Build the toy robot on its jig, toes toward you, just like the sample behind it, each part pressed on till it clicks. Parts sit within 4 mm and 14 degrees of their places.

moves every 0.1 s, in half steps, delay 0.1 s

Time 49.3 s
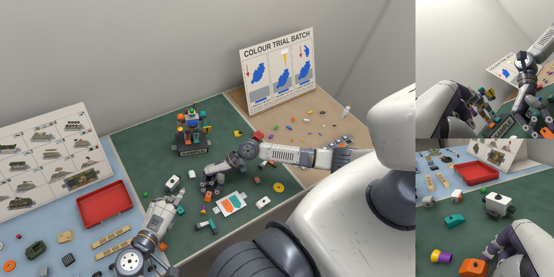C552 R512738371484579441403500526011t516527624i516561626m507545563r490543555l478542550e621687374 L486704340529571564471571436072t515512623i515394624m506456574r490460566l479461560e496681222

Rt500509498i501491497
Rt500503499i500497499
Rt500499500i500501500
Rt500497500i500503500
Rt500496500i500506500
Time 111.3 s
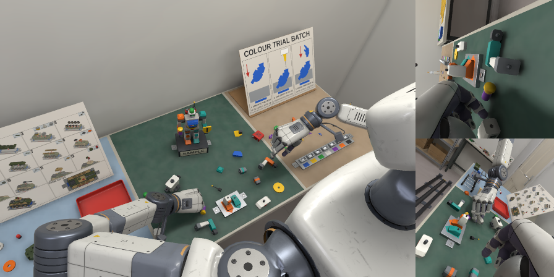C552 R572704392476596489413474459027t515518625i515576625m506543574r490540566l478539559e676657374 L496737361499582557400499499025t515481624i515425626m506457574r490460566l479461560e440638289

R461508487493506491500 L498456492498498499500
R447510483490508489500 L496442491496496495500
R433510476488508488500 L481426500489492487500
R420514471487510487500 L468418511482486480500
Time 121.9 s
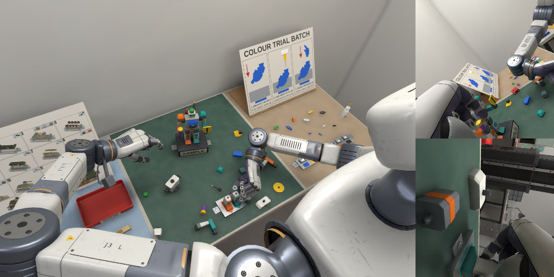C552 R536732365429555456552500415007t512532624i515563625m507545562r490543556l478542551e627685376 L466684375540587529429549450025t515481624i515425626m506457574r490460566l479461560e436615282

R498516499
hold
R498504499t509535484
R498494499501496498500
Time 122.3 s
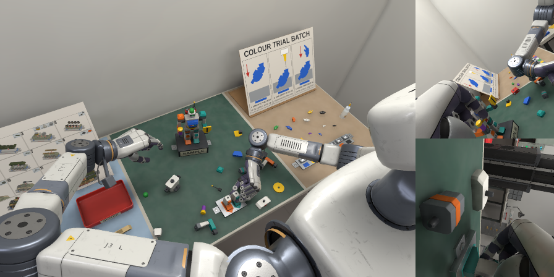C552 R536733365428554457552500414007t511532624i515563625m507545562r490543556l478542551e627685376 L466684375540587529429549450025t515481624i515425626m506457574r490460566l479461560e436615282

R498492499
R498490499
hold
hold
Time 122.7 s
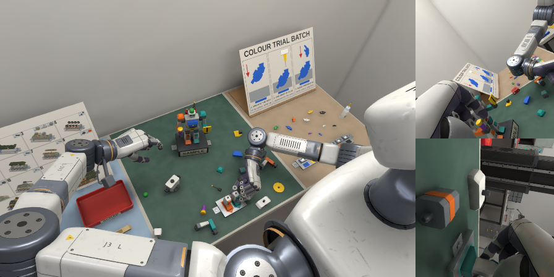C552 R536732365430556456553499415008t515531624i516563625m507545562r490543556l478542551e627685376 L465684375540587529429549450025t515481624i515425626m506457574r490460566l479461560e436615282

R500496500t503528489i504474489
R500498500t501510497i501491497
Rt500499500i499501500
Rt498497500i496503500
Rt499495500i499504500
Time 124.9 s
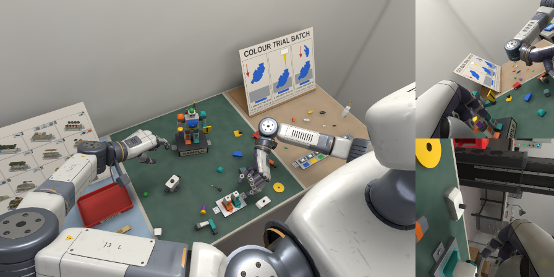C552 R544722371430559461548498412023t515520624i515573626m507543574r490540566l479539560e637680379 L472686377536589528436546438028t515483624i515424626m506457574r490460566l479461560e436614282

R521458531500530477500 L578534521482468499500
R517462533500530477500 L583536521480466498500
R516464532499528478500 L582536523481466496500
R516464532497528477500 L584536524484466495500
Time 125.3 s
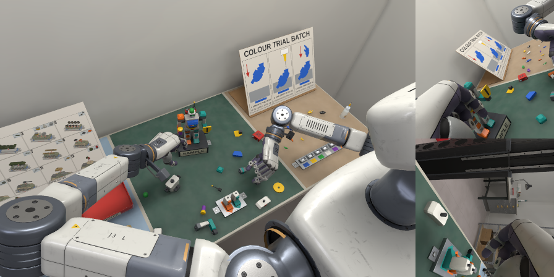C552 R549713378434571477527493404023t515520624i515573626m507543574r490540566l479539560e645675382 L488694381532592523453536419028t515483624i515424626m506457574r490460566l479461560e437613288

R514466531495530476500 L586538523482468494500
R512466530494530478500 L585538522483468493500
R513466533494530478500 L584538524483466493500
R513466533493528480500 L585540522485466491500
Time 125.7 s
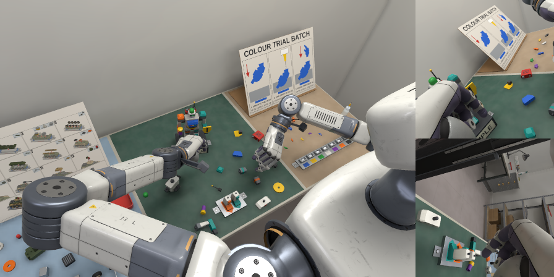C552 R553706385443581488504488401023t515520624i515573626m507543574r490540566l479539560e649670384 L506702386531593518476526406028t515483624i515423626m506457574r490460566l479461560e441620300

R513468533492528479500 L584540524486468489500
R510466534492530479500 L585542522486466489500
R510468534489530479500 L577542522487466490500e552570554
R511468532488528481500 L577544520488468488500
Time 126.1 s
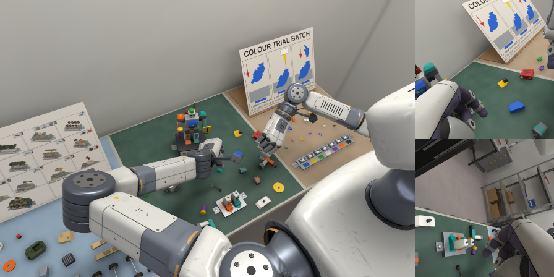C552 R556699392453588494483484403023t515520624i515573626m507543574r490540566l479539560e652666387 L522709390534593515498517401028t515483624i515423626m506457574r490460566l479461560e449635312

R511470532488528481500 L572544519489468487500
R510470534487530483500 L564548517489468487500
R510472534485530482500 L548548512491474488500e552558522
R509472531484530484500 L531548507495482492500e539546509
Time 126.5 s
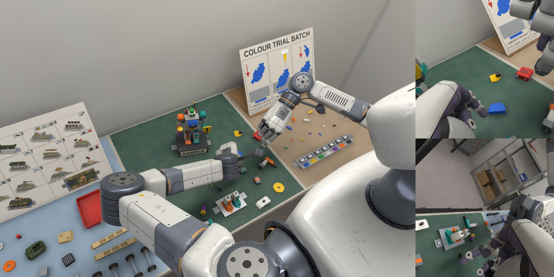C552 R559692400467594494457479412023t515520624i515573626m507543574r490540566l479539560e653662389 L540720395540591515526505404028t515483624i515423626m506457574r490460566l479461560e461650321

R509472528484528484500 L516540505499490495500e525534501
R509474528483528485500 L506530501499496497500
R508478526482528487500 L500520500
R506484522486524489500
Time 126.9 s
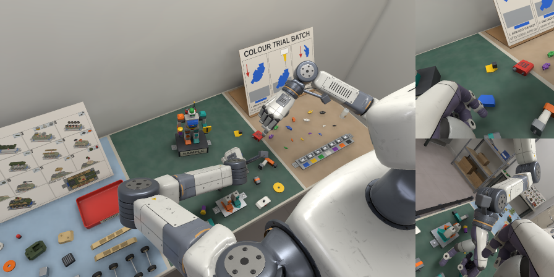C552 R561686406476596488437476426023t515520624i515573626m507543574r490540566l479539560e653658392 L544729396542589516535501406028t515483624i515423626m506457574r490460566l479461560e467658322

R504490514491516492500
R501494505495508497500
hold
hold
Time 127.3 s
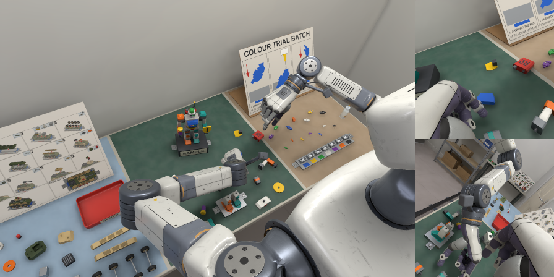C552 R562684409480597483427474437023t515520624i515573626m507543574r490540566l479539560e654657392 L544730396542589516535501406028t515483624i515423626m506457574r490460566l479461560e467659322

hold
L501518498t500494500i500506500
L501536498
L502538497500502500500i500506500
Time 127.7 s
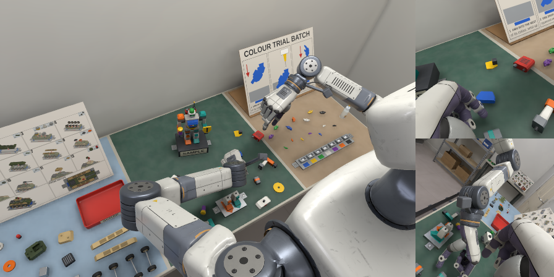C552 R562684409480597483427474437023t515520624i515573626m507543574r490540566l479539560e654657392 L544732396542589516535501406024t515480624i515426626m506457574r490460566l479461560e468659321

L501528498t500496500i500507500
L500518500t500496500i500507500
L502510501t500496500i500507500
Lt500496500i500507500
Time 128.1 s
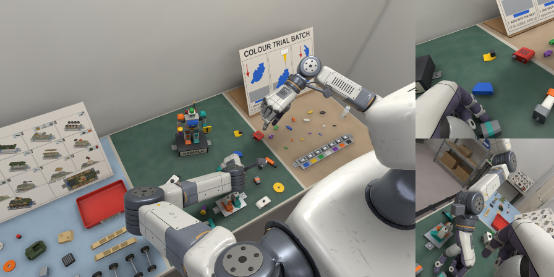C552 R562684409480597483427474437023t515520624i515573626m507543574r490540566l479539560e654657392 L544738396542589516534501406014t515475624i515434626m506457574r490460566l479461560e470663320

Lt500496500i501507500
Lt500495500i501507500
Lt499498500i500503499
Lt501487496i502514495m500500499r500500499l500499499
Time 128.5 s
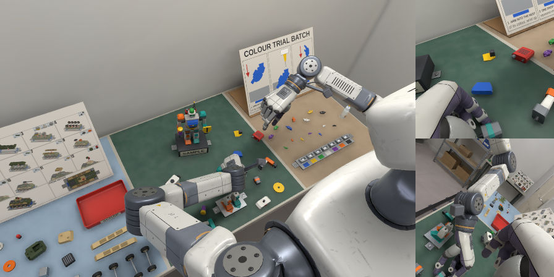C552 R562684409480597483427474437023t515520624i515573626m507543574r490540566l479539560e654657392 L545738395542589516534501406009t515472625i516440627m506457574r490460566l479461560e470664320

Lt502475491i504525489m500500497r500500497l500500497
Lt502473490i505525488l501500497
Lt501483495i502517493m500500497r500500497l501500497
Lt501486496i501516494m500500497r500500497l501499497
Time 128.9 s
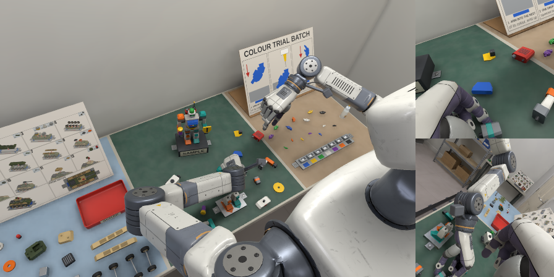C552 R562684409480597483427474437023t515520624i515573626m507543574r490540566l479539560e654657392 L545738396542589516534501406006t515470624i517442626m506457571r490460563l479461557e470664320

Lm500500497
L500498500m500500497r500500497l500500498e500494504
L500488500t502485496m500500497r500500497l500500498e494488506
L500472500e491484507
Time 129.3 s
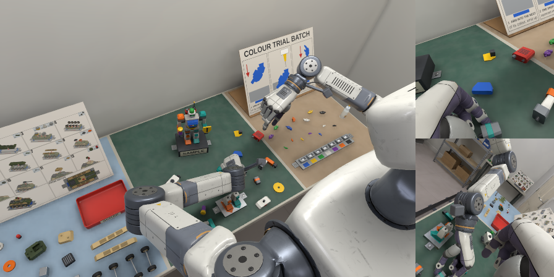C552 R562684409480597483427474437023t515520624i515573626m507543574r490540566l479539560e654657392 L545738396542589516534501406007t515471624i516441626m506456568r491460560l479460554e470663320

L499456497500504504500m500500497r499499498l500499498e486470512
L499446497498510511500e485454521
L500452493494516518500e489444531
L500462488492522525500i502515494m500499498r500499499l500499499e495440536
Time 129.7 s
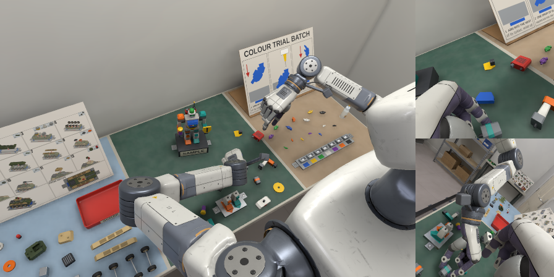C552 R562684409480597483427474437023t515520624i515573626m507543574r490540566l479539560e654657392 L544728395538591514530502405007t515471624i516442626m506456565r490459557l479459552e467657323

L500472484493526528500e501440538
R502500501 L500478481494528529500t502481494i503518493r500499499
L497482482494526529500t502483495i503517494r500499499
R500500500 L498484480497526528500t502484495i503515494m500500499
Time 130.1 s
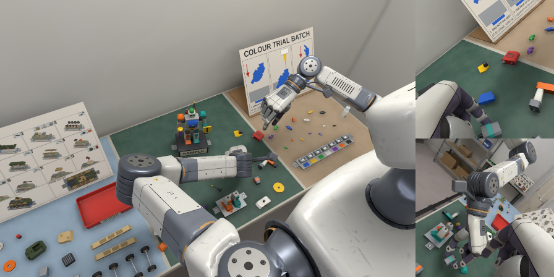C552 R562684409480597483427474437023t515520624i515573626m507543574r490540566l479539560e654657392 L543723391520598504511502401008t515471624i516442626m506455563r490458556l478458551e467645330

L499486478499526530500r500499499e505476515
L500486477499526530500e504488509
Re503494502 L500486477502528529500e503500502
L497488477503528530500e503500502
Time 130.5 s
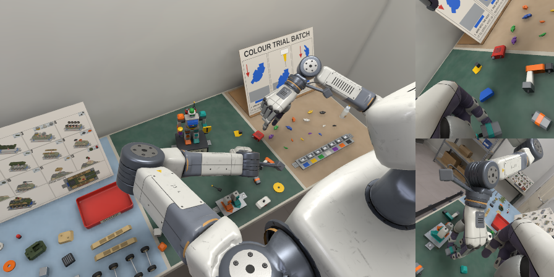C552 R562684409480597483427474437023t515520624i515573626m507543574r490540566l479539560e654657392 L542720386499600501491501400007t515471624i517442626m506455562r490457556l478458551e468639334

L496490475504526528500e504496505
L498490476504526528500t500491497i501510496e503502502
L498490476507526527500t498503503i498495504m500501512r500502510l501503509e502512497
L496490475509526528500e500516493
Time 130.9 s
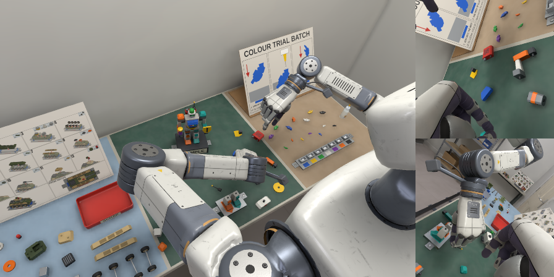C552 R562684409480597483427474437023t515520624i515573626m507543574r490540566l479539560e654656392 L541717381478597507471500404000t516462622i517451623m506455563r490458556l478459551e469639334

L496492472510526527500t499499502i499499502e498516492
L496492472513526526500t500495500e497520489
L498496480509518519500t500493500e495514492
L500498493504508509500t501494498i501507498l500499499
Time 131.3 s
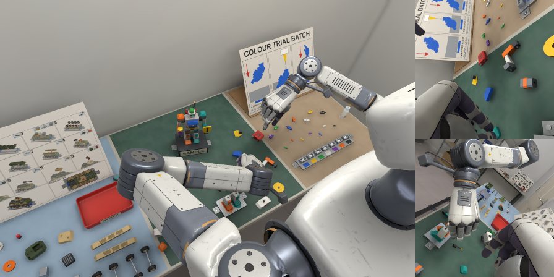C552 R562684409480597483427474437023t515520624i515573626m507543574r490540566l479539560e654656392 L539715376462590520453501411000t515462625i517449625m506456574r490459566l479461560e468642332

Lt501487495i502512495m500500497r500500497l500500497
Lt501495498i501504499l501500497
L500500500i501504499m500500497r500500497l501500497
L498494499t501497499i501502499
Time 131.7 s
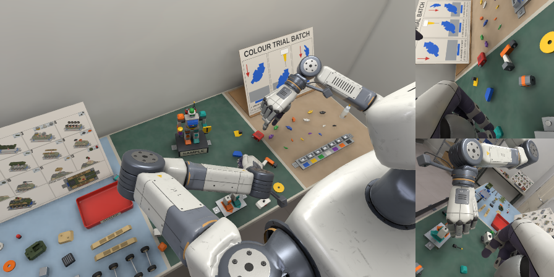C552 R562684409480597483427474437023t515520624i515573626m507543574r490540566l479539560e654656392 L539715376461589522452500412000t515460624i517449625m506456571r490459563l479461557e468643332

L498484499t500505500i499494501m500500501r500500501l500500501
L488476500503494499500t500514500i498483501m500500503r500500502l500500503
L470474503504486498500t500517500i498480500m500500503
L449476504506478497500r500500502
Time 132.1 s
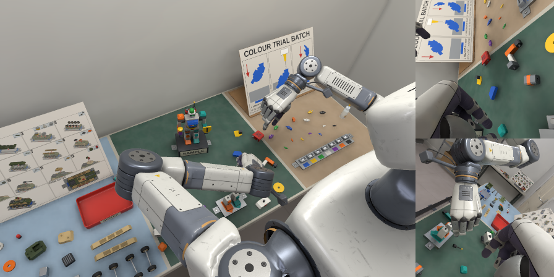C552 R562684409480597483427474437023t515520624i515573626m507543574r490540566l479539560e654656392 L538711376461589522454502411006t515468624i516439626m506456573r490460564l479461558e467642332

L427484506509472496500r500500502l500500501e460492465
L414490505509468496500e455492457
L404494506509466496500e455494450
L401498506511466497500e455496446
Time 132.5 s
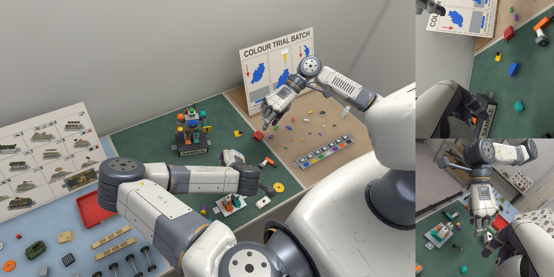C552 R562684409480597483427474437023t515520624i515573626m507543574r490540566l479539560e654656392 L521708377459589519474508404021t515478624i515428626m507456574r490460566l479461560e459640324

L396500506513468498500e460494446
L396500506510468499500
L398500507510468499500
L398502507512468500500
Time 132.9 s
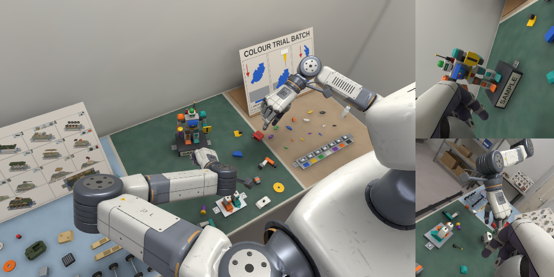C552 R562684409480597483427474437023t515520624i515573626m507543574r490540566l479539560e654656392 L499708378457589515499516401021t515478624i515428626m507456574r490460566l479461560e450639313

L395502508511466502500e478496459
L398502507511466502500e483494466
L401502506512468503500e487496471
L411504505510470503500
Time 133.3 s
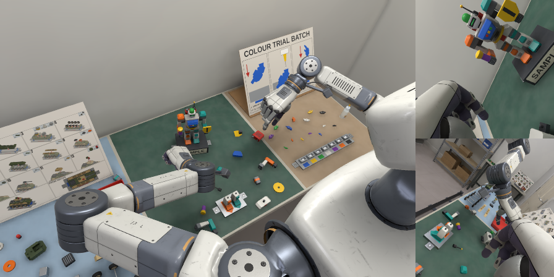C552 R562684409480597483427474437023t515520624i515573626m507543574r490540566l479539560e654656392 L477708379453588512523525406021t515478624i515428626m507456574r490460566l479461560e445638303

L420502506508472502500
L432502504508474502500
L447502503508478502500
L459500503507482504500
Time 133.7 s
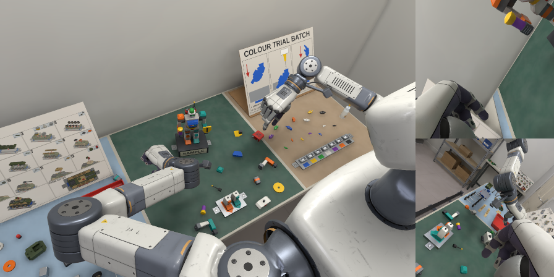C552 R562684409480597483427474437023t515520624i515573626m507543574r490540566l479539560e654656392 L461709380450586507540531414021t515478624i515428626m507456574r490460566l479461560e444639299

L470500503505486503500e501498505
L483502501503490502500
L493500500
hold
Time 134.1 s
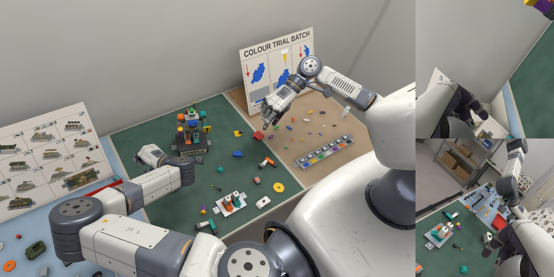C552 R562684409480597483427474437023t515520624i515573626m507543574r490540566l479539560e654656392 L455709381448585505548534419021t515478624i515428626m507456574r490460566l479461560e444639299

hold
hold
L492502502501486494500t500501500i499499500
L484506504503472488500
L481508505502466485500i500499500
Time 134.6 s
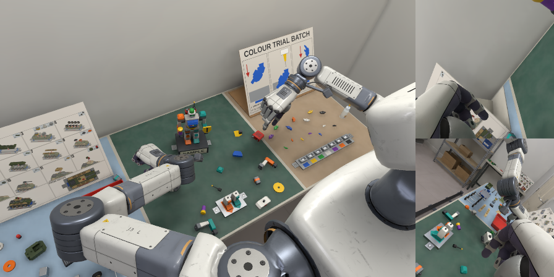C552 R562684409480597483427474437023t515520624i515573626m507543574r490540566l479539560e654656392 L454709381450587502554533423022t515478624i515428626m507456574r490460566l479461560e444640300

L479506504504464486500
L477506503505466487500
L477508503505466487500
L476508505507466488500i500501500e510508515
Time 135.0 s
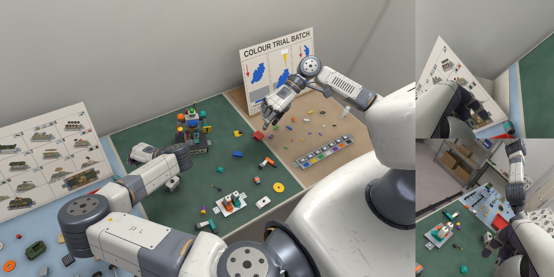C552 R562684409480597483427474437023t515520624i515573626m507543574r490540566l479539560e654656392 L449711381460592494575529441022t515479624i515427626m507456574r490460566l479461560e446643302

L476510505507464488500e510506515
L475510504509464489500
L476510502509466489500
L474508501511466490500
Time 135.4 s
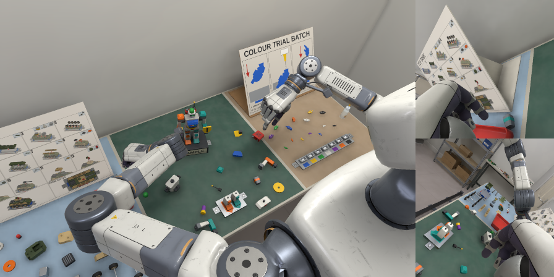C552 R562684409480597483427474437023t515520624i515573626m507543574r490540566l479539560e654656392 L445713382471595490590524464022t515479624i515428626m507456574r490460566l479461560e448645305

L473508503511466490500
L473512503511466490500
L474512501511464493500
L474510501513464494500
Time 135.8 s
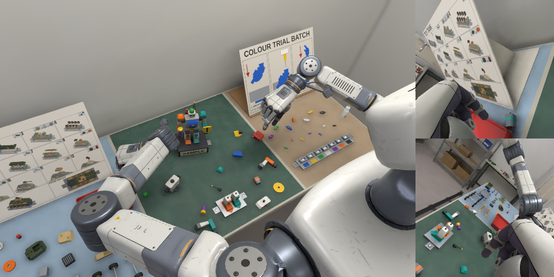C552 R562684409480597483427474437023t515520624i515573626m507543574r490540566l479539560e654656392 L439715382481598492598518491022t515479624i515428626m507456574r490460566l479461560e451648307

L474510501513466494500e507504511
L474510501513466494500
L476510502514466496500
L477512500514466496500
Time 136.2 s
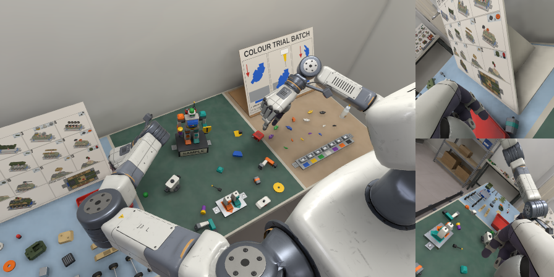C552 R562684409480597483427474437023t515520624i515573626m507543574r490540566l479539560e654656392 L434717382487599496598514515022t515479624i515428626m507456574r490460566l479461560e452650309

L477512500514466496500
L477514500515466497500
L479514499514466499500
L481514500514464499500
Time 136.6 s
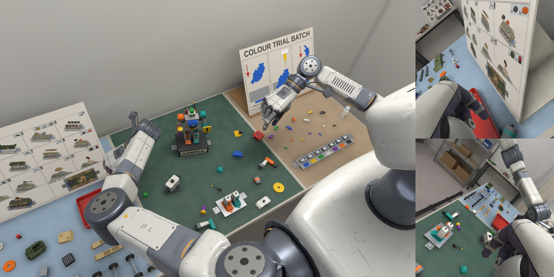C552 R562684409480597483427474437023t515520624i515573626m507543574r490540566l479539560e654656392 L429721383489599505590508543022t515479624i515428626m507456574r490460566l479461560e455653311

L481516500515464502500
L486524501512468503500
L488528500511474502500
L493528500506484501500
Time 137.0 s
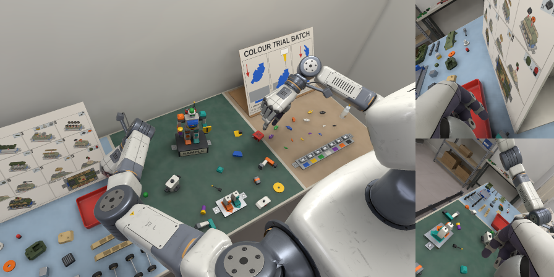C552 R562684409480597483427474437023t515520624i515573626m507543574r490540566l479539560e654656392 L425725383487598511576503565022t515479624i515428626m507456574r490460566l479461560e459655314

L496522500
L500512500502500501500
L501504498
hold
